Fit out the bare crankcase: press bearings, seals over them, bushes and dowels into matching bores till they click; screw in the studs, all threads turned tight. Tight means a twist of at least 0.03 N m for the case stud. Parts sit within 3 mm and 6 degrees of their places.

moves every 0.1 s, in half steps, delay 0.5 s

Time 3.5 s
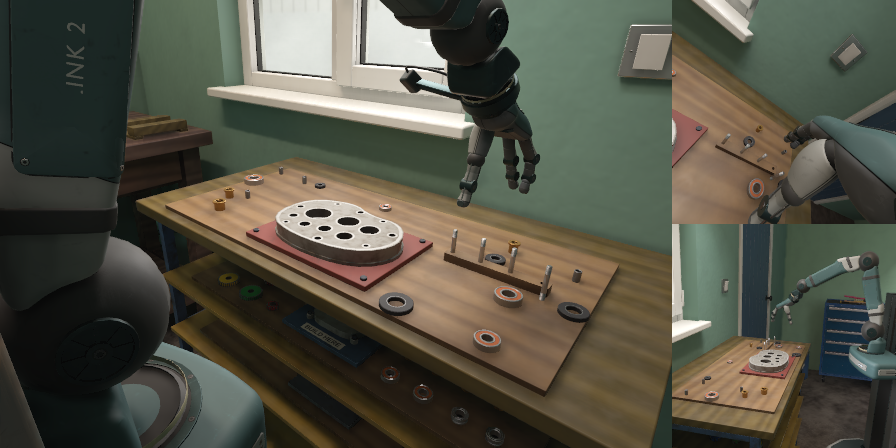C524 R559550395499600501582500557096t515488623i521606624m504606625e472463328

hold
B500500503
B500500509
B500500519
B500500529
R498500501 B500500539
B500500546
B500500554
B500500561
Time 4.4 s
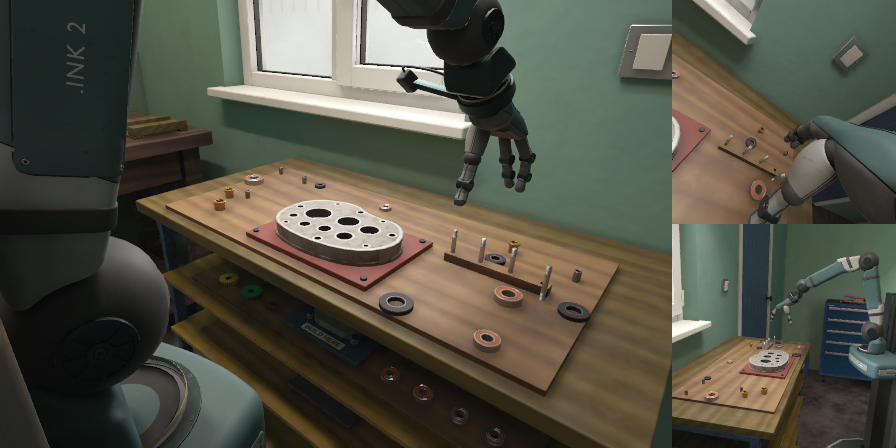C524 R558550397499600501581500559096t515488623i521606624m504606625e472463328

R499500503 B500500567
B500500571
B500500575
B500500579
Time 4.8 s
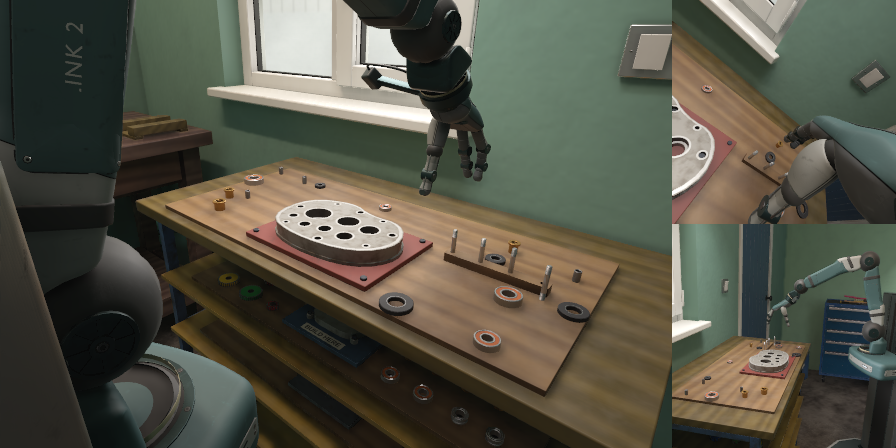C524 R545550409499600501573500568096t515488623i521606624m504606625e469463330

B500500580
B500500581
B500500581
B500500578
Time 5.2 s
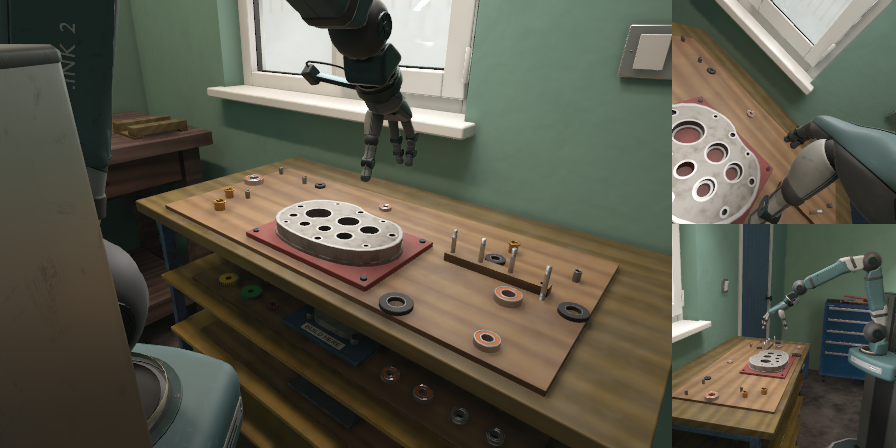C524 R521550426499600501557500582096t515488623i521606624m504606625e464463332

B500500575
B500500571
B500500567
B500500561
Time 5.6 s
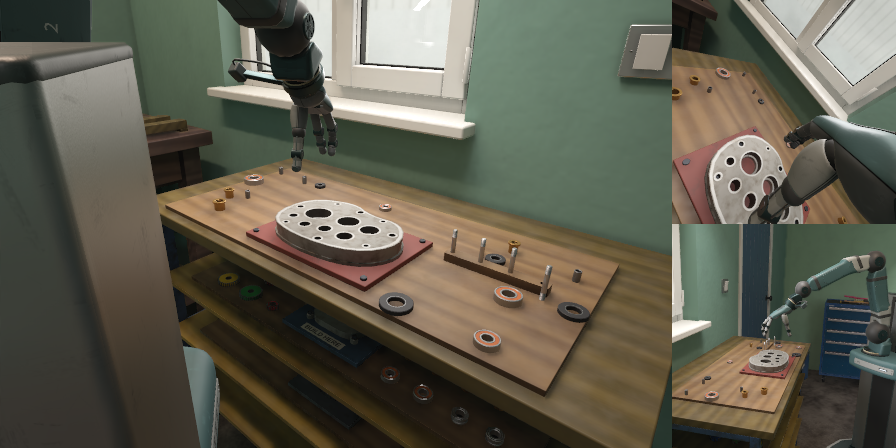C524 R490550439499600500536500593096t515488623i521606624m504606625e457463334

R500500500 B500500553
B500500545
R500500500 B500500538
B500500529
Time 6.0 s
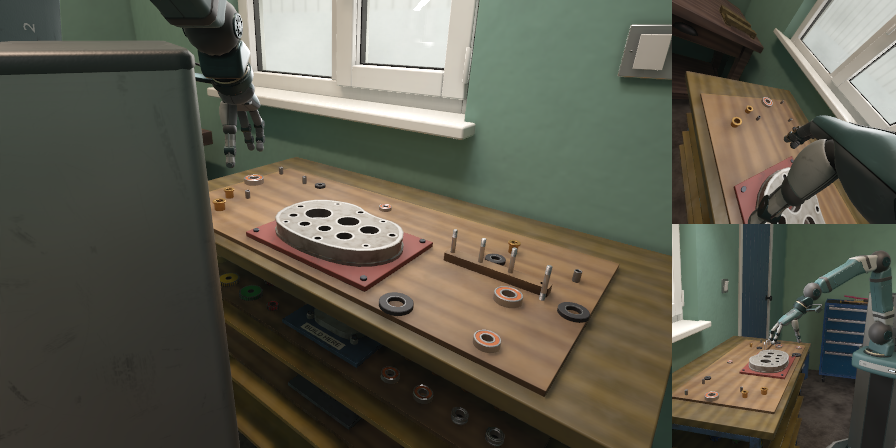C524 R459550443499600500514500599096t515488623i521606624m504606625e450463334

R502500499 B500500519
B500500509
B504500502
B515500499
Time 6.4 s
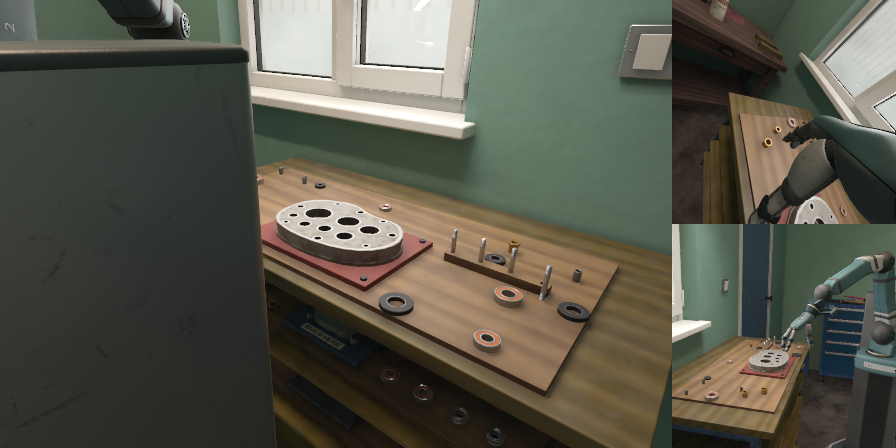C524 R437550443499600500498500600096t515488623i521606624m504606625e445463333

R499500503 B530500499
B544500500
B553500500
B558500500
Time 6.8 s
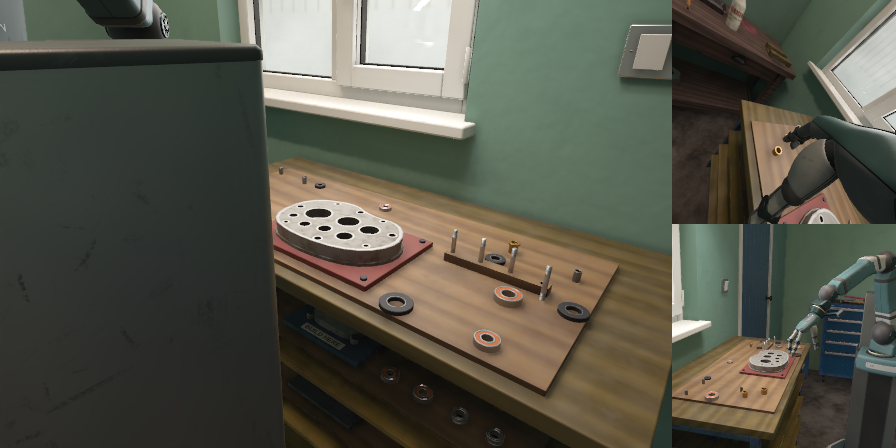C524 R431550441499600500493500600096t515488623i521606624m504606625e443463332

B558500500
B554500500
B546500499
B535500499
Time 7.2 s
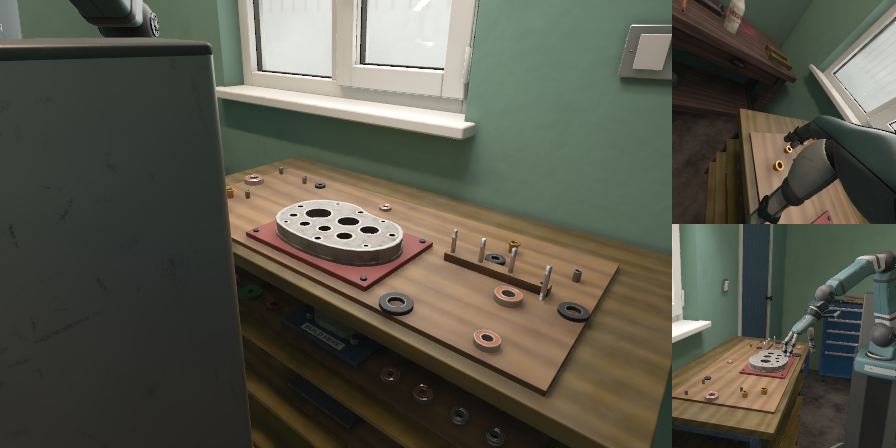C524 R422550453499600500493500600096t515488623i521606624m504606625e436463341

B520500500
B507500498
B500500488
B499500472
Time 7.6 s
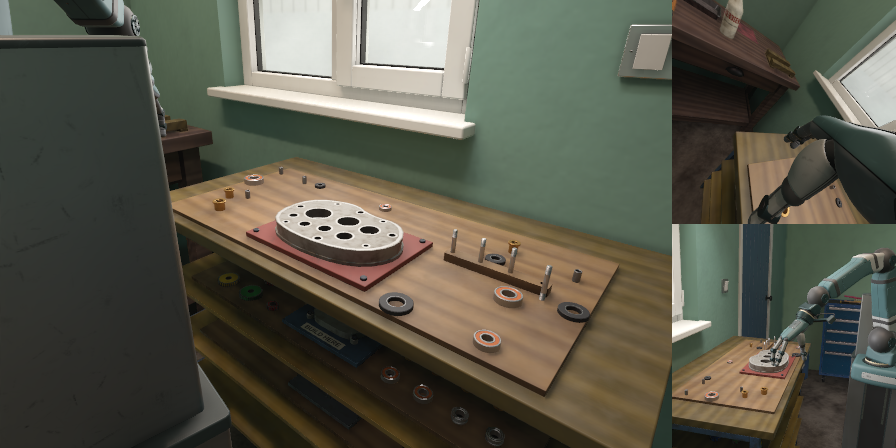C524 R407550473499600500493500600096t515488623i521606624m504606625e421463361

R501502502 B500500456
B500500444
R502500499 B500500436
B500500431
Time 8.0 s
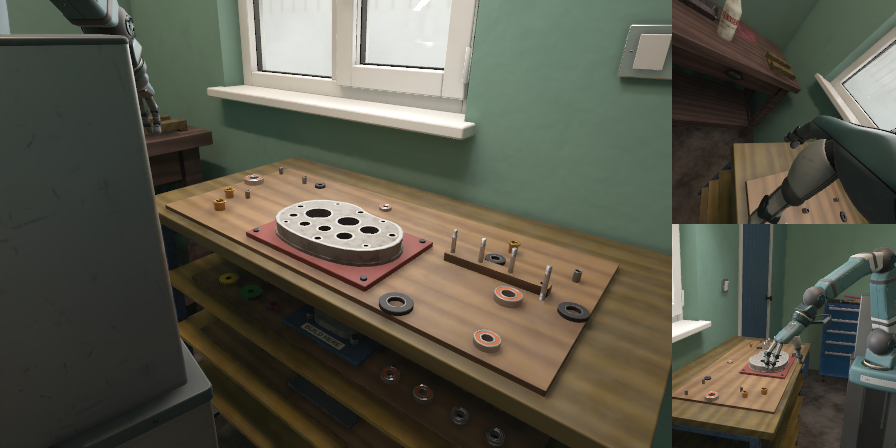C524 R403550479499600500494500600096t515488623i521606624m504606625e415463369

B500500432
B500500437
B500500446
B500500458
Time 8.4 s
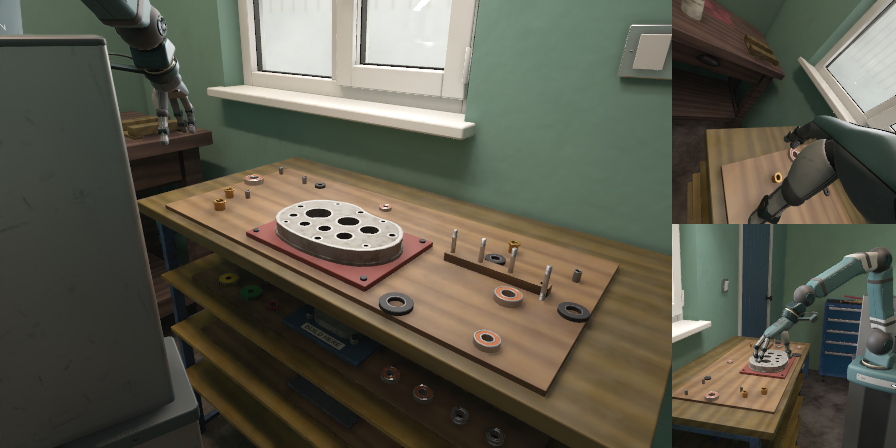C524 R423550480499600500508500600096t515488623i521606624m504606625e418463370

B500500473
R500500500 B500500489
R498500501
hold
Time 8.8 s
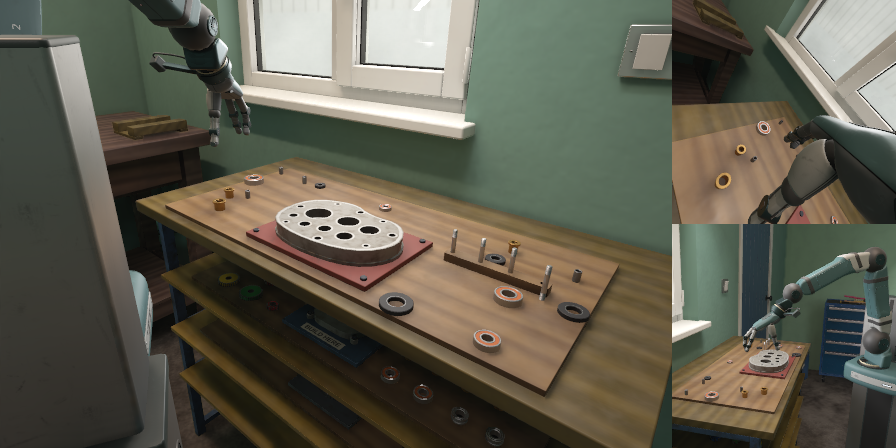C524 R451550478499600500528500596096t515488623i521606624m504606625e424463371

hold
hold
hold
Ri499500500m500493500
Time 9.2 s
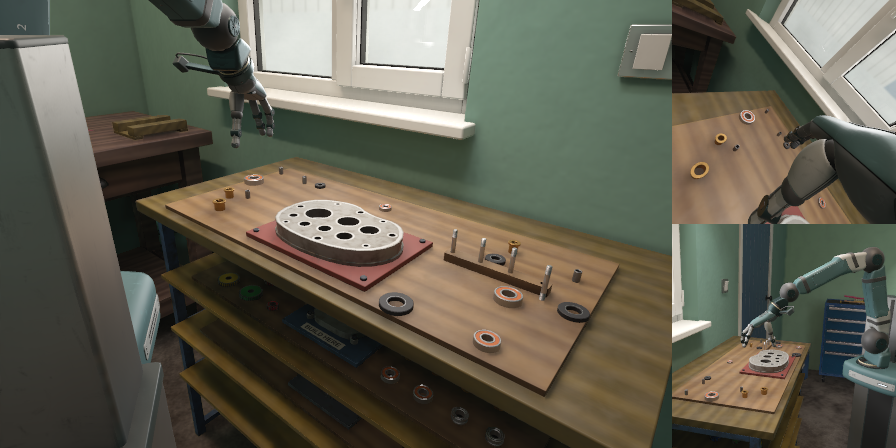C524 R460550476499600500534500594096t515488623i521606624m504606625e427463371

Ri497500500m500467494
Ri495500500m501444473
Ri495500500m502447456
Rm502469459
hold
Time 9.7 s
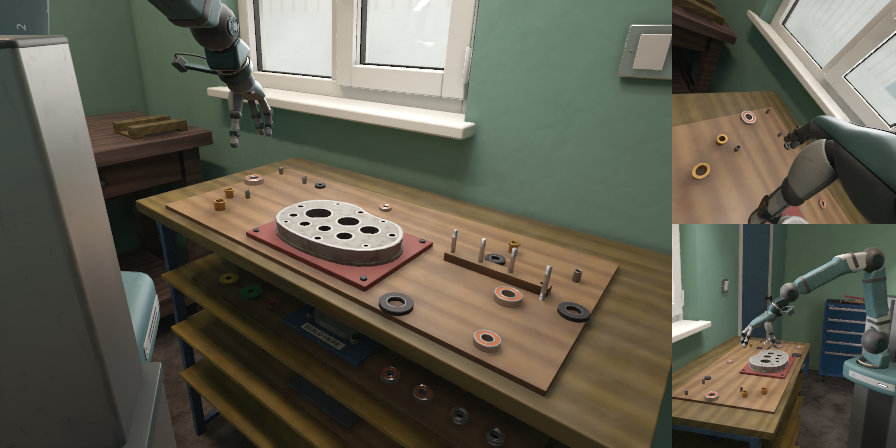C524 R459550476499600500534500594096t515488623i521606624m504606625e427463371

Rm500497491
Rm500500494
hold
hold
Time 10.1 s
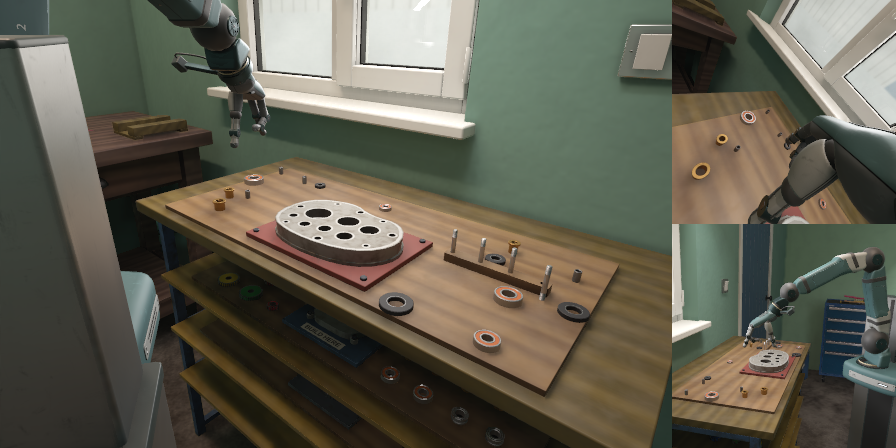C524 R459550476499600500534500594073t515488623i516605624m505548593e427463371

hold
R497506509500498500500t500503501i500494501
R495514523499494498500t500512501i500483498
R493524542499494498500i500483497
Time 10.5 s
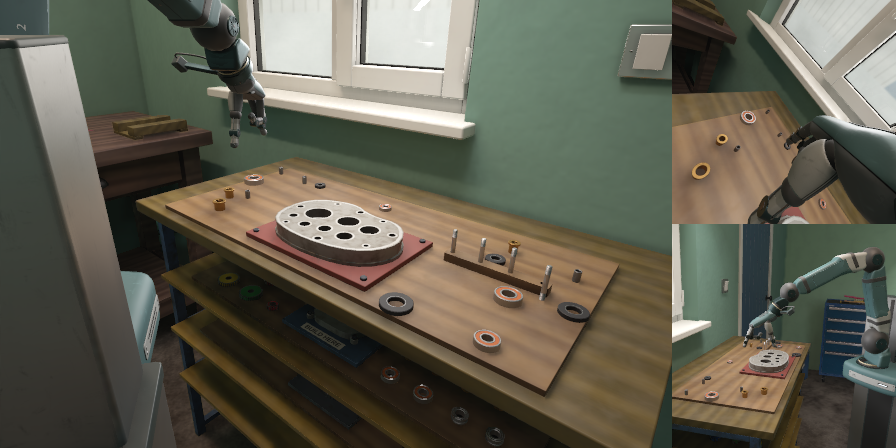C524 R459550476499600500534500594071t515488623i515605624m506543576e427463371

R491534560500494500500t500512500i500485490
R489544573500492500500t500509496i500494492
R487550580500492500500t500511490i500497494
R484552584502492499500t500506493
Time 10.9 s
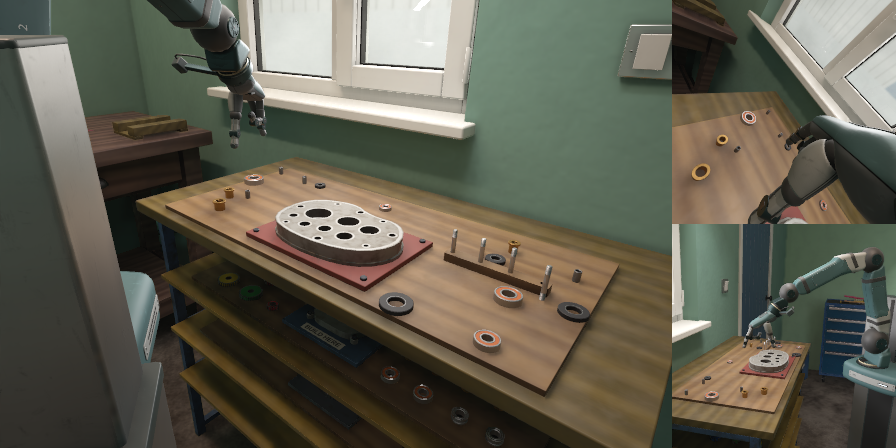C524 R459551477499600500533500594069t515489623i515602625m506544574e427464371

R484552584502494499500t500503494
R486552583502494499500t500501499i500498499
R487552580502494499500t499501497i499500500
R486552577502496499500
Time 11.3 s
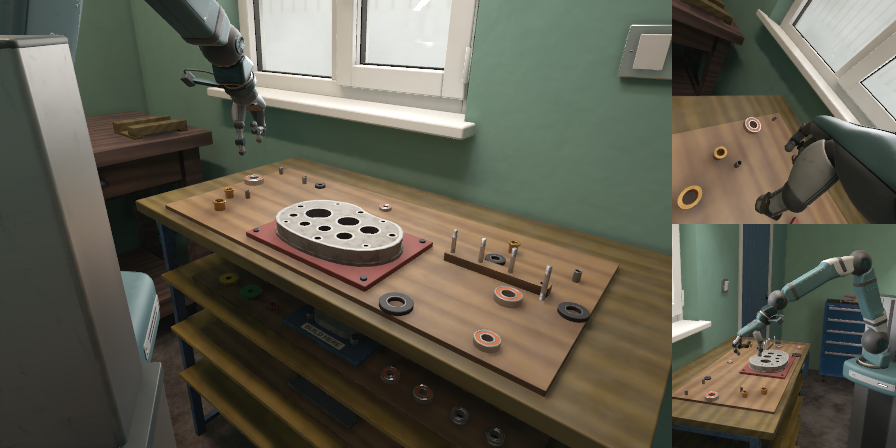C524 R457559491500600499528501596044t515505623i515583616m506544574e430467384

R486550570502496499500i500501500
R489544556502496499500t500500499
R492536540
R496526525
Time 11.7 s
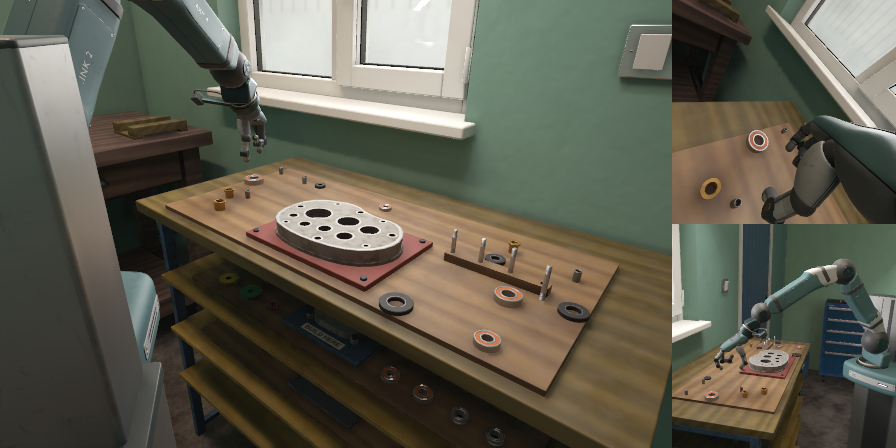C524 R454571509500600499523501597038t516510616i515582614m506544574e433476402

R497516511
R499508503
R498502501
R498500501500500500500
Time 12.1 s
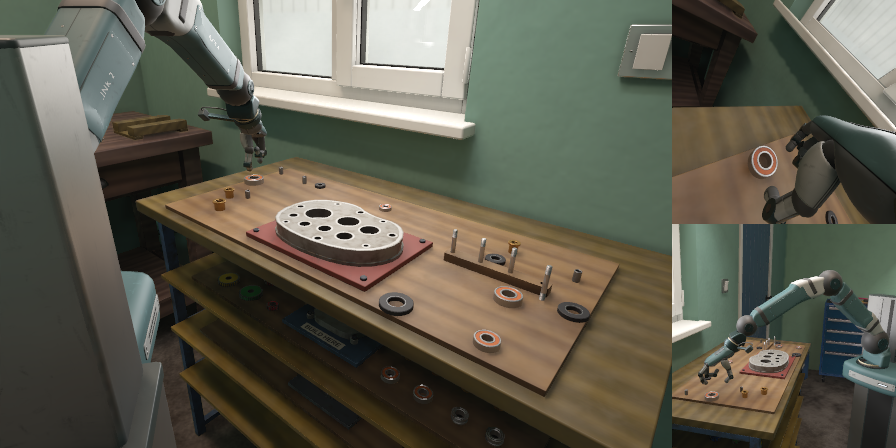C524 R451581523500600499520501598037t515511614i515583614m506544574e434488415

hold
R500500500
R497504503
R494512506500498500500
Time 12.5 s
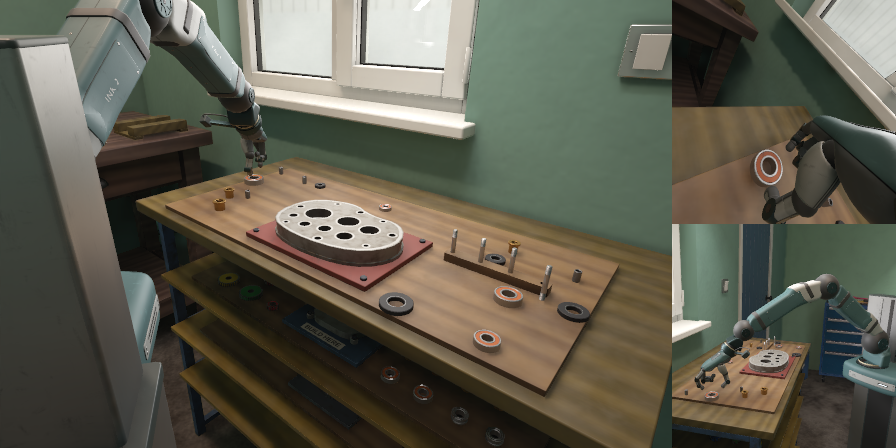C524 R451584525500600500519500598037t515511613i515583614m506544574e434491419

R494516508
R496516506
R498520501
R500522500
R500518500
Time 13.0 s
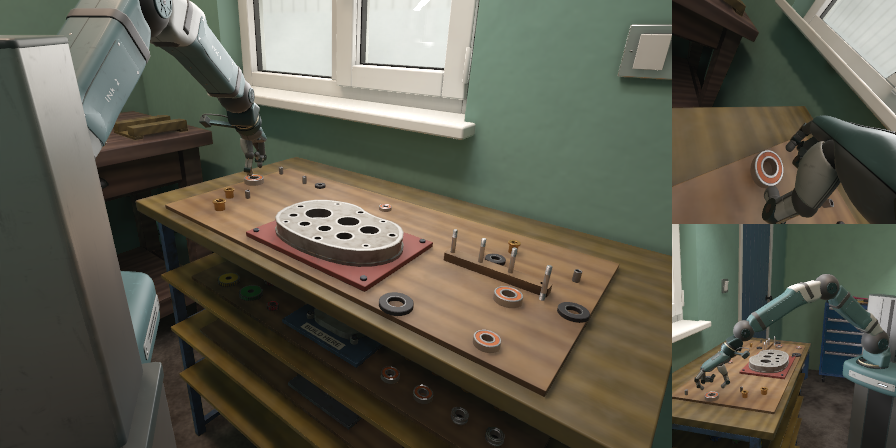C524 R451585525500600500519500598037t515511613i515583614m506544574e434492419

R500516500
R500514500
R500510500
R500504500
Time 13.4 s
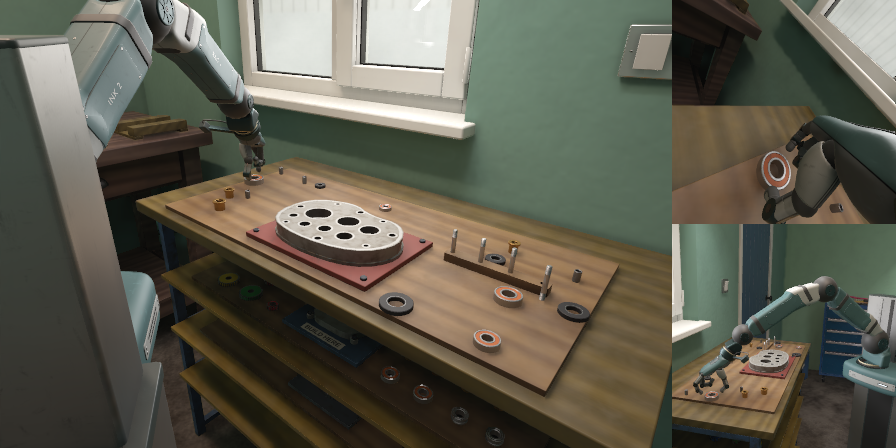C524 R450589526500600500519500598037t515511613i515583614m506544574e434494421

hold
R500504500
hold
Rt501504496i501495494
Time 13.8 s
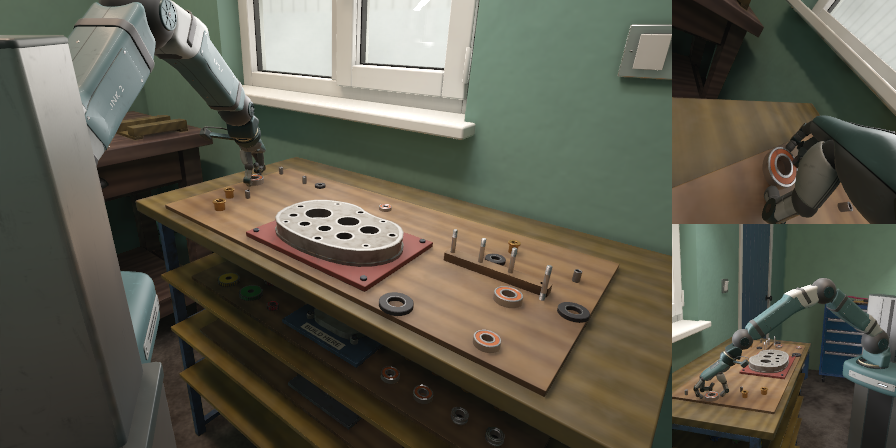C524 R450592527500600500519500598037t515511613i515583614m506544574e434496422

Rt501505494
R501504502i500495494
Rt501503497i499500500
Rt500500502i500498500
Rt500504503i501494500m500500497
Rt499507502i501490498
Rt500509500m500500497
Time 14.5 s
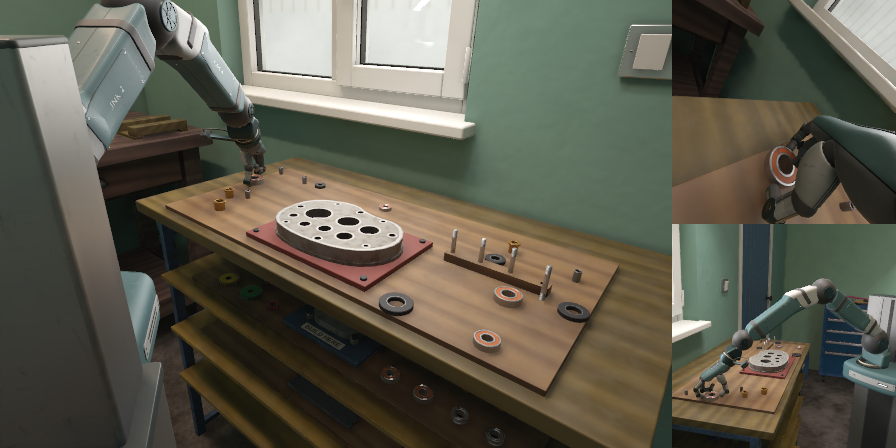C524 R450593526500600500519500598032t515514610i516579610m506544574e434496423

Rt500508498m500500497
Rm500500497
Rm500500497
Rm500500497
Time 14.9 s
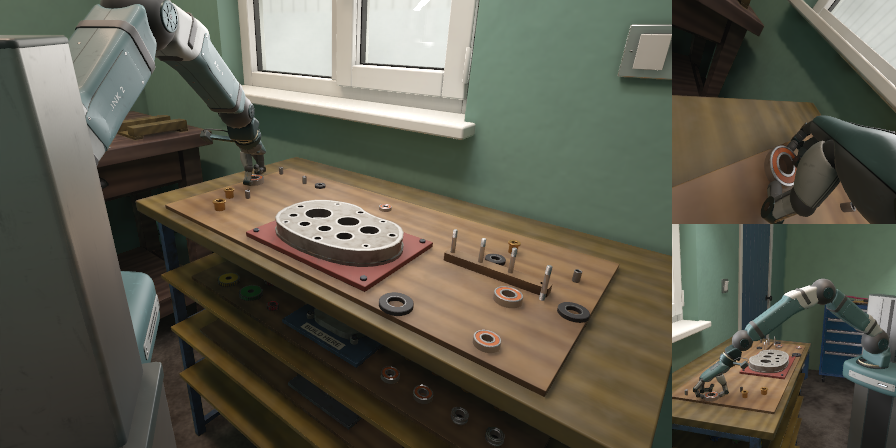C524 R450593527500600500519500598031t516515609i516578609m506544574e434496423

Rm501500497
hold
Rm500500497
hold
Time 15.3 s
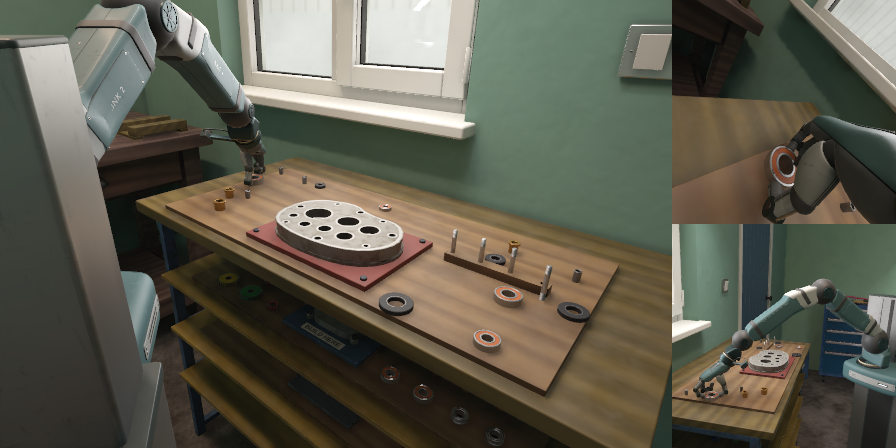C524 R450593527500600500519500598029t515516610i516577609m506544569e434496423

hold
R500496500m500501498
R500492500
R500488500
R501484497
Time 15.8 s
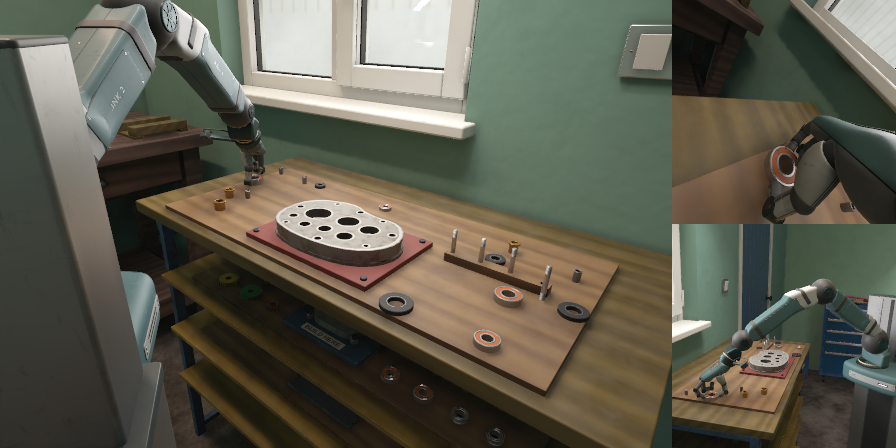C524 R450593527500600500519500598029t515516610i516577609m506544565e434496423

R508476485
R519470468500504500500
R533468447500508500500
R544474428500510500500
R552478415500512500500
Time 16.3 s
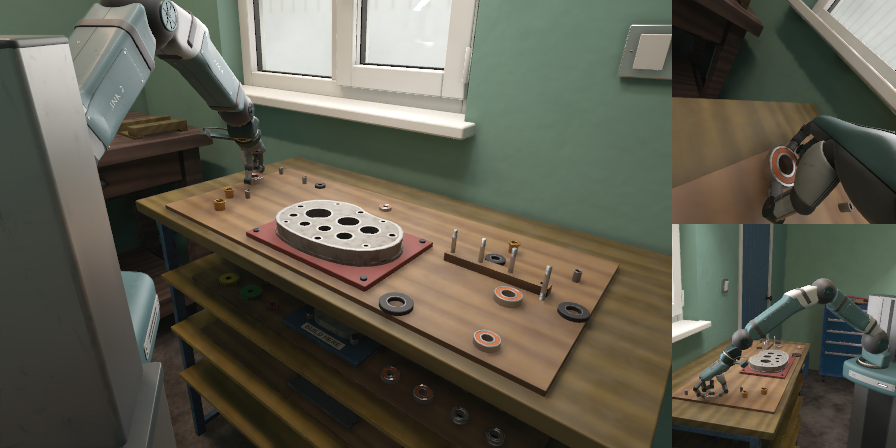C524 R450592527500600500519500598030t515516610i516577609m506545563e434495422

R554480410500514500500
R554484410498514501500
R555488412498514501500
R557488411498516501500
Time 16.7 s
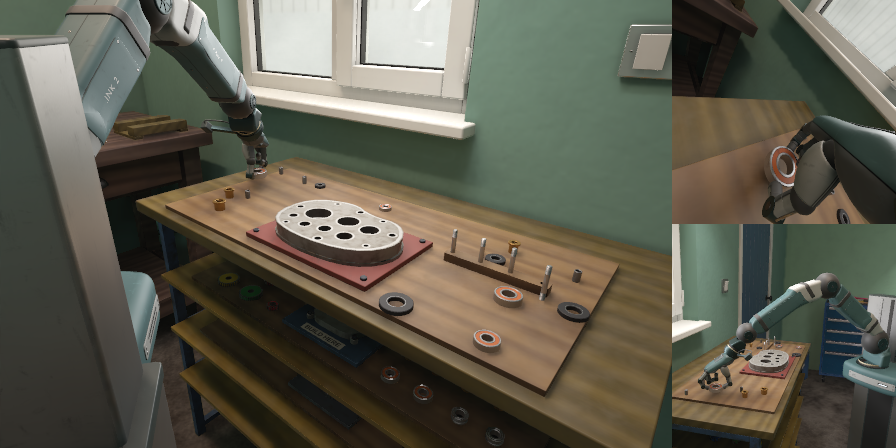C524 R454586520500600500521500598030t515516610i516577609m506545562e435489417

R558488409498516501500
R558490409497516499500
R558492409498518501500
R558492409500520500500
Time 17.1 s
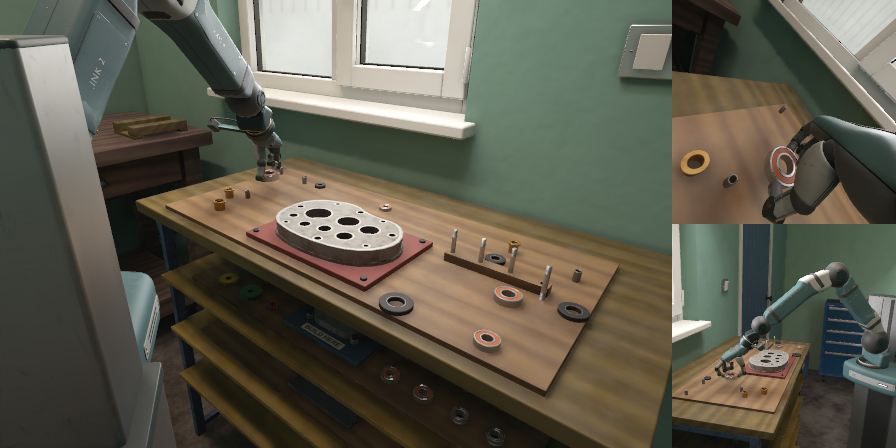C524 R465582501500600501531499595030t515516610i516577609m506545562e437479404

R556494409500520500500
R555496412498520501500
R554498416498518501500
R548500429497516499500
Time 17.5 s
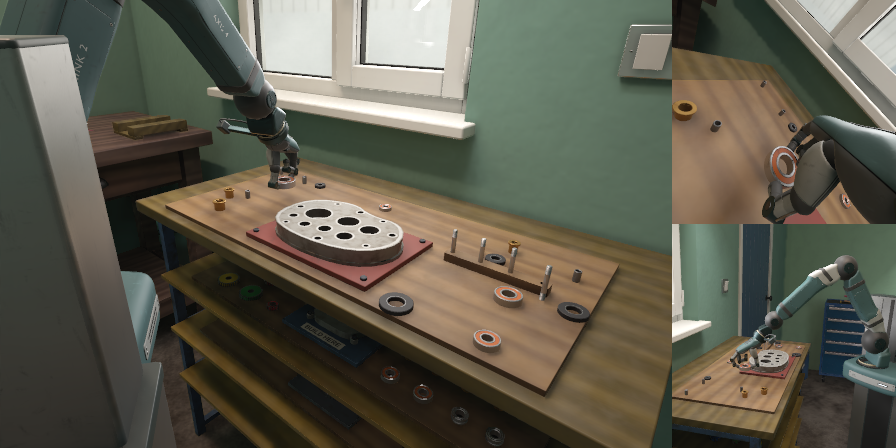C524 R476580482500600500542500591030t515516610i516577609m506545562e439472392

R539500445499514498500
R525502462500510500500
R515504476
R509502489498502501500
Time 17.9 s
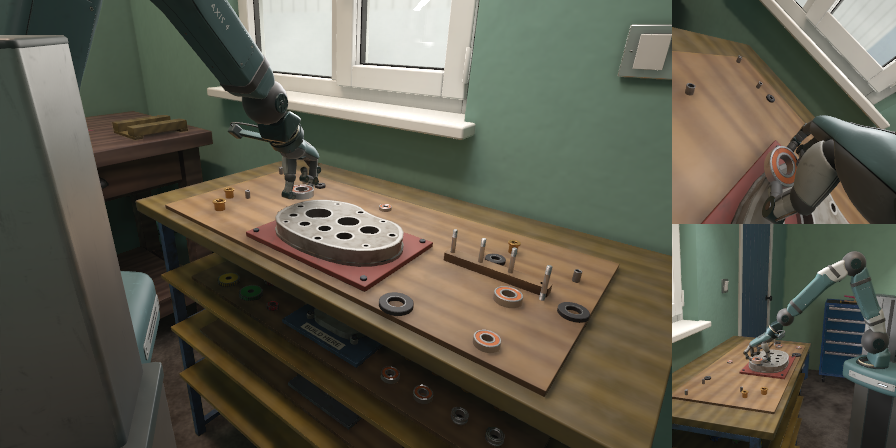C524 R488579463500600501556500583030t515516610i516577609m506545562e439468382

R505500496
hold
hold
hold
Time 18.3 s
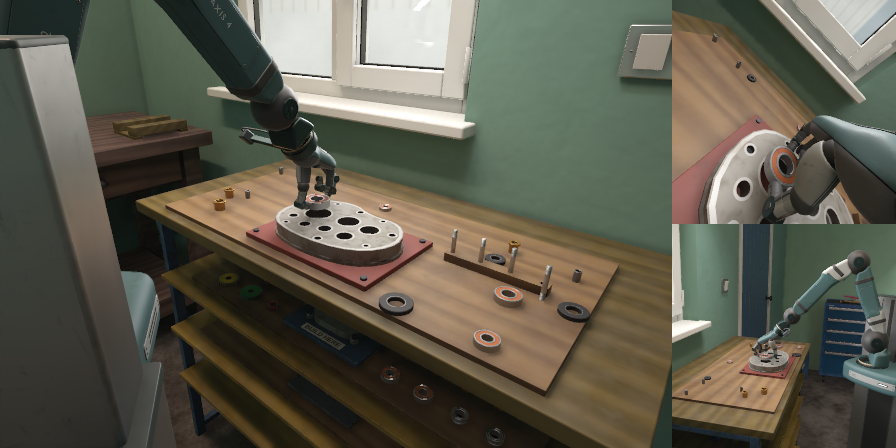C524 R495579451500600501564500577030t515516610i516577609m506545562e439466377

hold
R497504503
R494510506502498499500
R495512504
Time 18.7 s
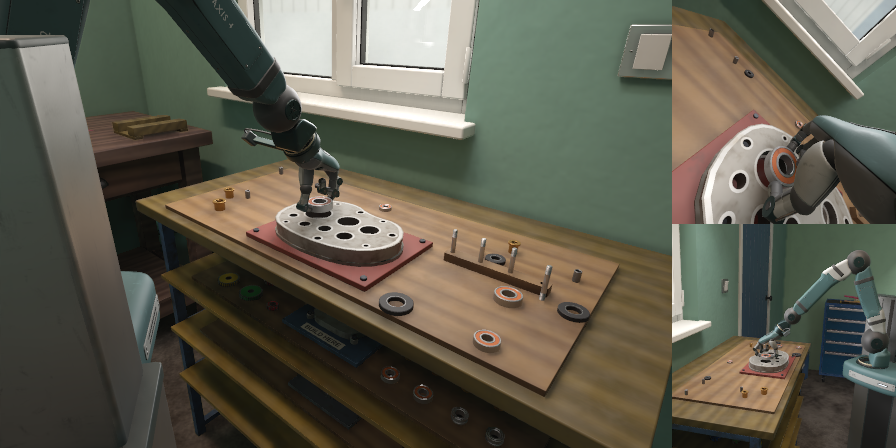C524 R497580450500600500565500576030t515516610i516577609m506545562e439466376

R498510501
R500508500
R500506500
hold
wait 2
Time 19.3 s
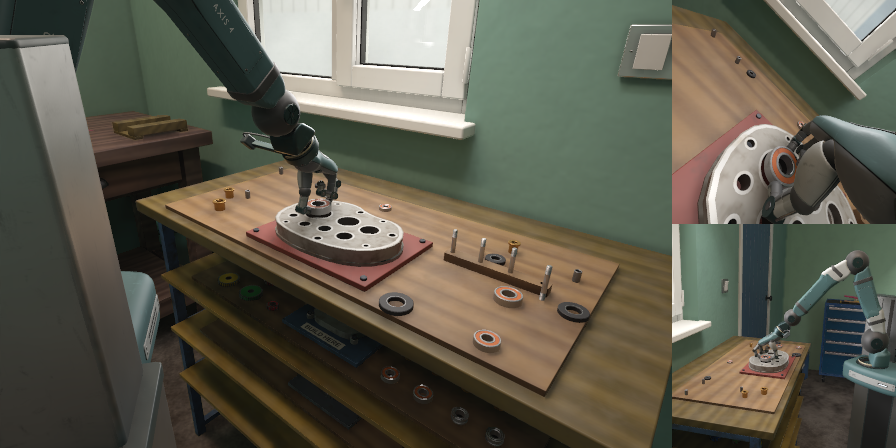C524 R496581450500600500564500577030t515516610i516577609m506545562e440467378

R500500500t501504499i501496499
Rt500501500i500499500
Rt500499502i500501502
R500496500
